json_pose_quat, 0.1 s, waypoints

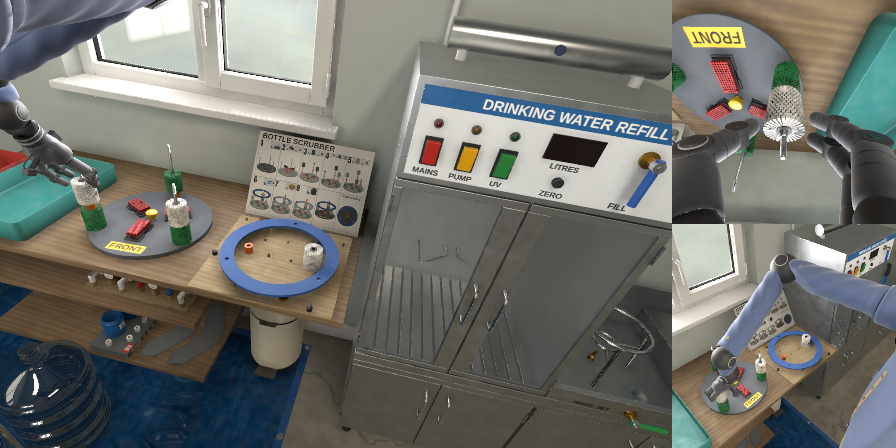R 780 68 189, 47 -9 -88, 19 98 0, 64, tips 0 -44 176, 15 42 178, -15 43 178. Base. Camera -155 -596 760, 82 -8 -57, -1 -99 11
{"arm": {"position": [0.780, 0.068, 0.189], "rotation": [0.247, 0.092, 0.964, -0.024], "gripper": 0.064, "thumb": [0.000, -0.044, 0.176], "index": [0.015, 0.042, 0.178], "middle": [-0.015, 0.043, 0.178]}, "base": [0.000, 0.000, 0.000]}

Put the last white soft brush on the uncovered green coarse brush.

{"arm": {"position": [0.766, 0.069, 0.229], "rotation": [0.243, 0.091, 0.965, -0.028], "gripper": 0.059, "thumb": [0.000, -0.042, 0.176], "index": [0.015, 0.041, 0.178], "middle": [-0.015, 0.041, 0.178]}, "base": [0.000, 0.000, 0.001]}
